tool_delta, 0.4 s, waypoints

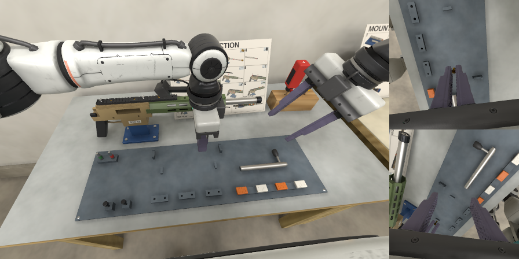R 229 320 279, -36 92 13, 41 28 -87, 66. L 21 396 263, 1 100 -1, -10 1 99, 8. Base. Head -6 51. Camera 1343, 0 78 63, 100 0 0

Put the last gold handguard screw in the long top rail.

R500500500 L559625421499500500492
